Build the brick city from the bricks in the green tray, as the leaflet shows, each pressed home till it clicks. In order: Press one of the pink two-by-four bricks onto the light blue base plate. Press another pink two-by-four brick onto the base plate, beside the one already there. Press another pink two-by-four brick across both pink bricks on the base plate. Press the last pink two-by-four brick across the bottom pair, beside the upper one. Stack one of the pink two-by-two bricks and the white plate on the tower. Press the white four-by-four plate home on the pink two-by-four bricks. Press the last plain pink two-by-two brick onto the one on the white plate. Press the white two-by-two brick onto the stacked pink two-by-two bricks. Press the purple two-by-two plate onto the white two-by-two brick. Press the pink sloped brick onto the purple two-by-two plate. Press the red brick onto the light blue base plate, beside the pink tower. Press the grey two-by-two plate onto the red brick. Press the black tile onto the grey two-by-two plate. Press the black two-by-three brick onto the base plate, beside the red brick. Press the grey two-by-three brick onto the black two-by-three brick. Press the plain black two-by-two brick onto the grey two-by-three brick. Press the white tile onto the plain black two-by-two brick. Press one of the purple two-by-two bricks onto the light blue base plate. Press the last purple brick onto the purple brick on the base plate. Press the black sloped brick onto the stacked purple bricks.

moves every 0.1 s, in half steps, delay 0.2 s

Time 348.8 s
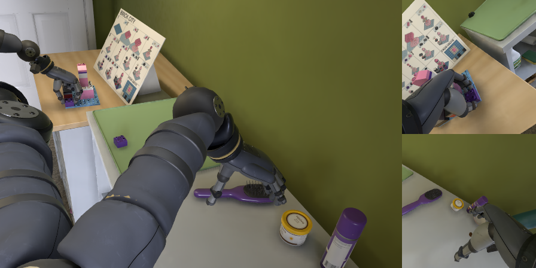C534 R529613365500600500596500526096t515488623i521606624m504606625r487607622l472604602e476570283 L392669540503600498406502467025t515476624i524435625m506436624r490458556l478459551e307584500

L503502497500494500500
L504502499500494500500
L503502501498498501500
L501502504498504501500
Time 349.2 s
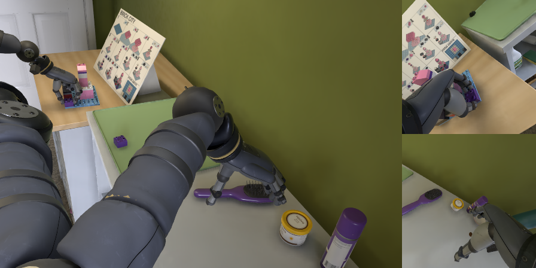C534 R529613365500600500596500526096t515488623i521606624m504606625r487607622l472604602e476570283 L392669540503600499407503465025t515476624i524435625m506435624r490458556l478459551e306584499

L500504504500506500500
L498504501500506500500
L498506501500502500500
L498508501501498502500
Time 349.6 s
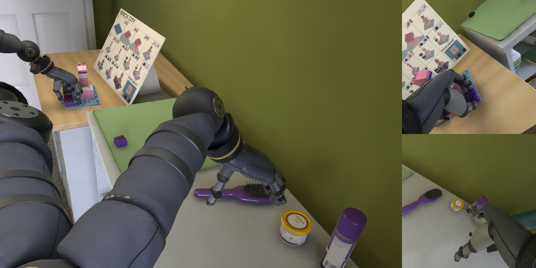C534 R529613365500600500596500526096t515488623i521606624m504606625r487607622l472604602e476570283 L392669540503600499406503467025t515476624i524435625m506436624r490458556l478459551e307584500

L498514501
L498522501498498501500
L498526501
L498530501
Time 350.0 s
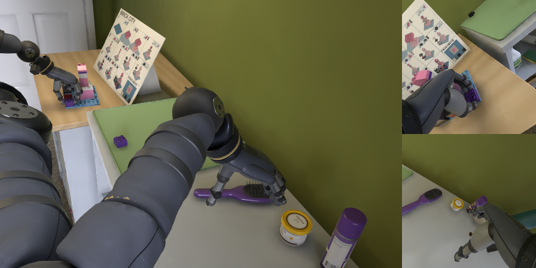C534 R529613365500600501596500526096t515488623i521606624m504606625r487607622l472604602e476569283 L392669540503600499406503466025t515476624i524436624m506436624r490458556l478459551e307584500

hold
hold
L496524500
L496518500
L498516501
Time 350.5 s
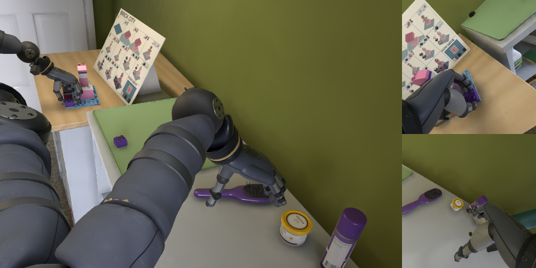C534 R529613364500600501596500526096t515488623i521606624m504606625r487607622l472604602e476569283 L393669540503600499406503466025t515476624i524436624m506436623r490458556l478459551e307584500

hold
hold
hold
L498508501
L497502499t503468489i498513496m500513495l500499500
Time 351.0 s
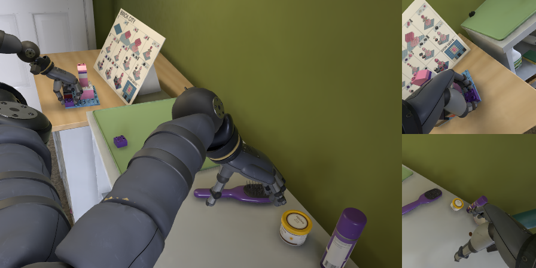C534 R529613365500600501596500526096t515488623i521606624m504606625r487607622l472604602e476570283 L393669540503600499406503466025t515476624i524436624m506436623r490458556l478459551e307584500

L498502501t501489498i499505499m500505499l500499500
Lt500501500i500499500m500500499l500501500
Lt500502500i500498500m500498500l500501500
Lt500503500i500497500m500497500
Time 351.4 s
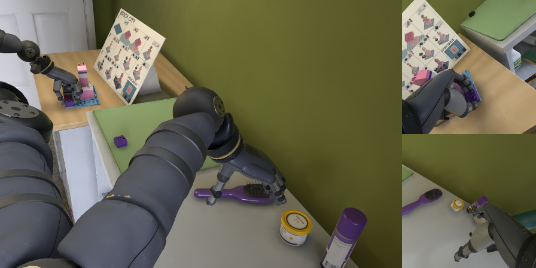C534 R529613365500600500596500526096t515488623i521606624m504606625r487607622l472604602e476570283 L392669540503600498406502466027t515477624i524435625m506435624r490458556l478458551e307584500

Lt500504499i500496500m500496500
L500500500t500504500i500493501m500493501r500501502l500500503
Lt500501500i500495500m500495501r500502506l501501503
L500494500t500494500i500503500m500502501r500502509l501502508
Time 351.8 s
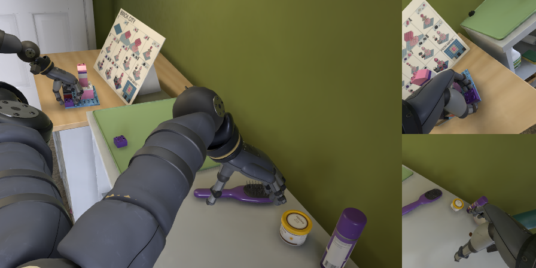C534 R529612365500600500596500526096t515488623i521606624m504606625r487607622l472604602e476570283 L392669540503600498406502466035t515481624i524431625m506431624r490458556l478459551e307584500

L496474500503498503500t500486500i500512500m500510501
L493458498505496507500t500487500i500511500m500511500
L495470498t500496500i500499500m501500500
L499494498t501492498i499502499m500503499r500500499l501499499
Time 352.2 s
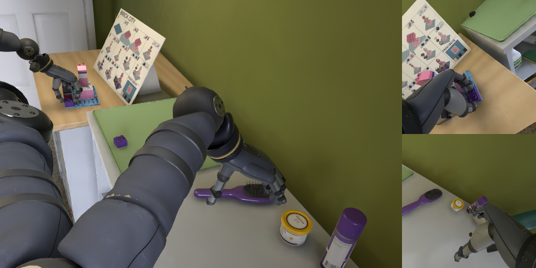C534 R529613365500600500596500526096t515488623i521606624m504606625r487607622l472604602e476570283 L391664540500600500407500464020t515471624i524437625m506436625r490460565l478461559e305583498

L503504501t500498500i500501500m500501500r500500501l501500500
L503504503498500501500t501485495i499510498m500510497r500500499l500500499
L501502502498498501500t503474489i498515495m499514494r500500497l500500498
L498500501500496500500t500499500i500500501m500501500r500500501l500500501
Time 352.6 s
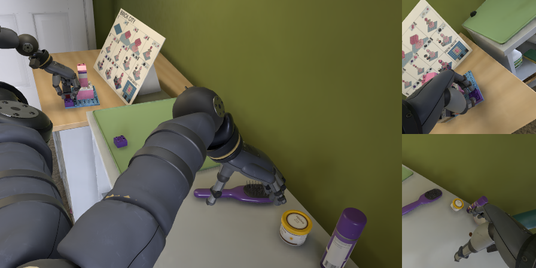C534 R529613365500600500596500526096t515488623i521606624m504606625r487607622l472604602e476570283 L391664540500600500407500464014t515466624i523438625m506438625r490460565l479461559e304583498

L497500499500498500500t501494499i500502500m500502500r500500499l500500499
L499500498500504500500t499515505i501494502m501493504r500500502l500500502
L501502497500506500500t499510503i501497501
L503502497500506500500
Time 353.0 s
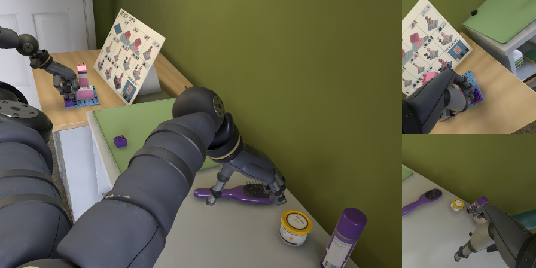C534 R529613365500600500596500526096t515488623i521606624m504606625r487607622l472604602e476570283 L391664540499600500407499463000t516456621i523443624m506444623r490460565l479461558e305583498

L502500499500502500500r500500501
L501500504500496500500
L500500504500492500500
L497500503500494500500
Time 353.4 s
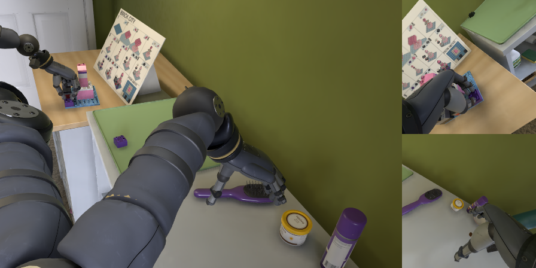C534 R529613365500600500596500526096t515488623i521606624m504606625r487607622l472604602e476570283 L392664540499600500406499465012t515466624i524439625m506439625r490460566l478461560e305583498

L496500500500500500500
L497500497500504500500
L500502496500506500500
hold
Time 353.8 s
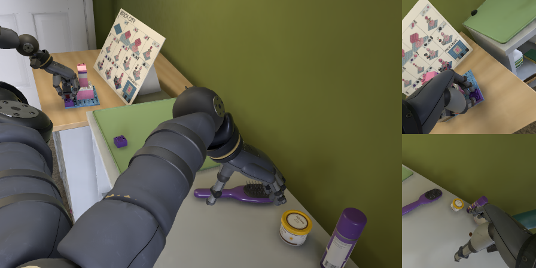C534 R529613365500600500596500526096t515488623i521606624m504606625r487607622l472604602e476570283 L391664540500600500407499463012t515467624i524439625m506439625r490460566l478461560e305583498

L502506499
L501512502500498500500
L501518502
L498522501
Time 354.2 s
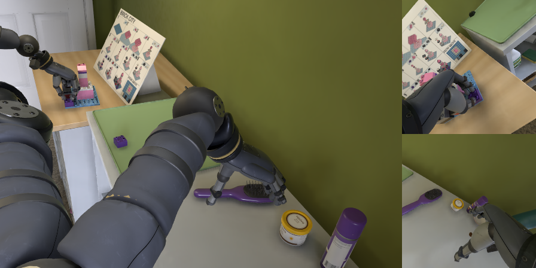C534 R529613365500600500596500526096t515488623i521606624m504606625r487607622l472604602e476570283 L392665540500600500406500465012t515467624i524439625m506441624r490460566l478461560e305583498

L496522500
Lm500495504
L491514499t500500501
L491508499m500494505
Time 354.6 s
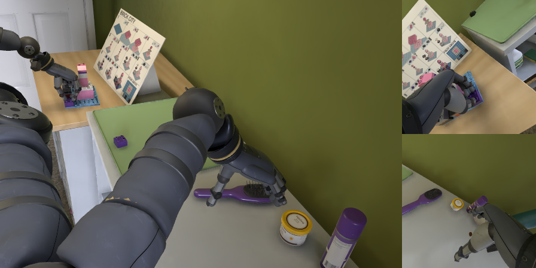C534 R529613365500600501596500526096t515488623i521606624m504606625r487607622l472604602e476569283 L392665540501600501406501465011t515467624i524439625m506443622r490460566l478461560e306583499

L494504500m500493505
L494502500
Lm500493504
hold
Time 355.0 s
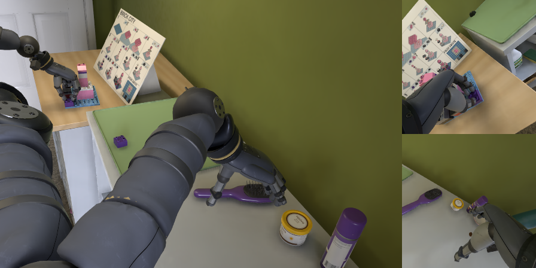C534 R529613365500600501596500526096t515488623i521606624m504606625r487607622l472604602e476570283 L392665540500600500406500465012t515467625i524439625m506441625r490460566l478461560e305583498

L499506503
hold
L499502503
L499484503m501494503
L503460501
L525438497500498500500t500500499m500501499
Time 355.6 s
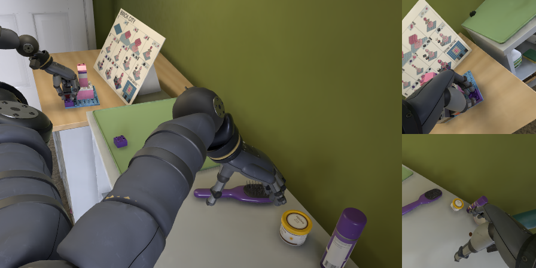C534 R529613365500600500596500526096t515488623i521606624m504606625r487607622l472604602e476570283 L391663540499600500406499465015t515467625i524439625m506436628r490460566l478461560e305583498

L548430491t500502499i500498500m500502497
L575440485500496500500t500511500i500489500m500493497
L592458479500494500500t500514500i500486500m500488498
L600474472500494500500
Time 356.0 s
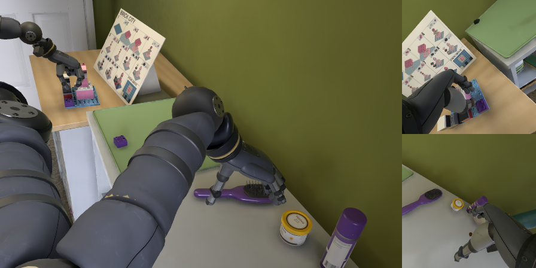C534 R529612365500600500596500526096t515488623i521606624m504606625r487607622l472604602e476570283 L401650538500600500407500463019t515470624i524436625m507435626r490460566l478461560e307583500

L602480465500494500500e573490548
L599484455500494500500e576488545
L594486448500494500500e579488535
L589488440500494500500e578492533
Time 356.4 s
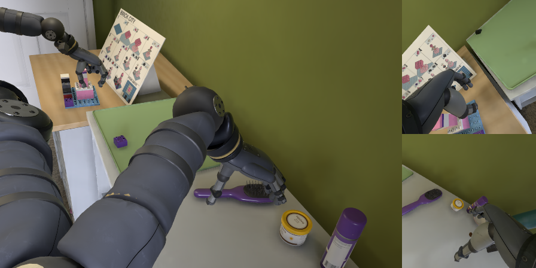C534 R529612365500600500596500526096t515488623i521606624m504606625r487607622l472604602e476569283 L420645532499600500409499459041t515481624i524425625m507424625r490460566l478461560e318582507

L583488431500494500500e581494528
L574490422500494500500e577498523
L565490415500494500500e579498518
L555490407501494497500e579498513
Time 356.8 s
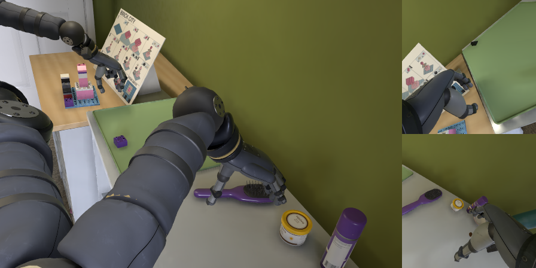C534 R529613365500600500596500526096t515488623i521606624m504606625r487607622l472604602e476570283 L440643516499600500411499455042t515481624i524425625m507424625r490460566l478461560e340580516

Re500500500 L548492404501494497500e578498510
L537494399500494500500e581500506
Re500506500 L528496396498494501500e584500501
L520498392500494500500
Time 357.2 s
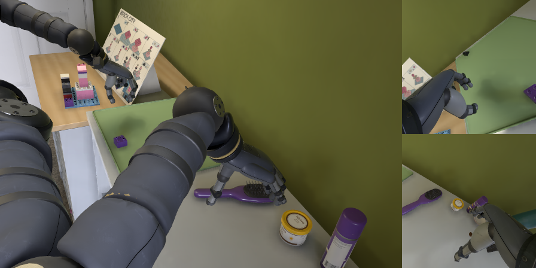C534 R529613365500600500596500526096t515488623i521606624m504606625r487607622l472604602e476569283 L450641498500600500413500451042t515481624i524425625m507424625r490460566l478461560e353579518

L512506393500494500500
L507514404
L502528418500496500500
L500538447e553524487
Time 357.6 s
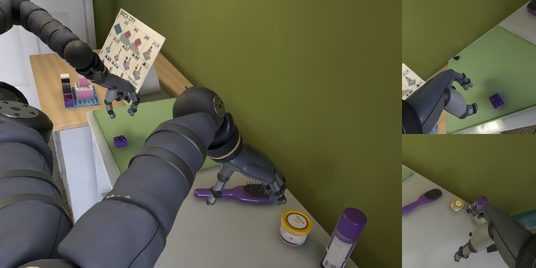C534 R529613365500600500596500526096t515488623i521606624m504606625r487607622l472604602e476570283 L454642473500600500415500447042t515481624i524425625m507424625r490460566l478461560e375581516

L499540475e527520492
L500524494
L497508499
hold
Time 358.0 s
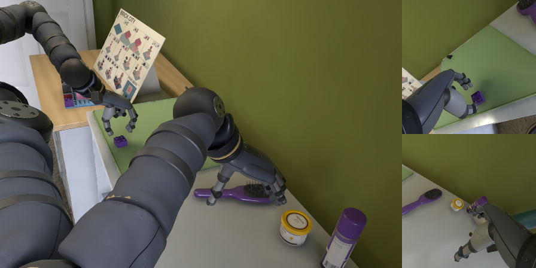C534 R529613365500600500596500526096t515488623i521606624m504606625r487607622l472604602e476570283 L454649465500600500416500446042t515481624i524425625m507424625r490460566l478461560e383585514

hold
L501510502498500501500
L501522502
L501528502
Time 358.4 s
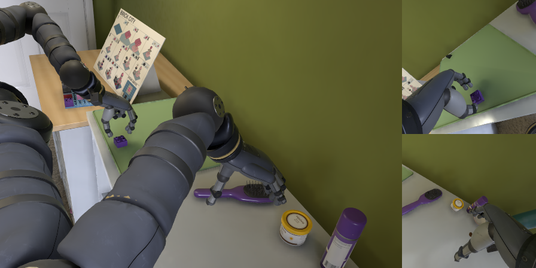C534 R529613365500600500596500526096t515488623i521606624m504606625r487607622l472604602e476570283 L454649465500600500416500446042t515481624i524425625m507424625r490460566l479461560e383586514

L500528500
L500522500
L499514498
L500506500
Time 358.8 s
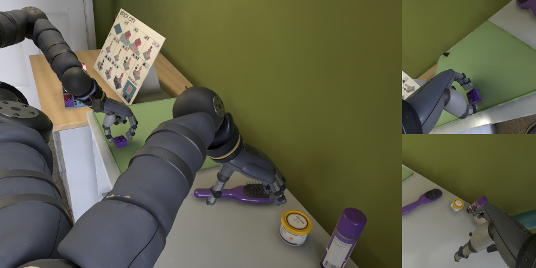C534 R529613365500600500596500526096t515488623i521606624m504606625r487607622l472604602e476570283 L454655465500600500416499446042t515481624i524425625m507424625r490460566l478461560e383590514

hold
hold
Lt500496500i500505500m500504500
Lt500495500
Lt500495500i500505500m500504500
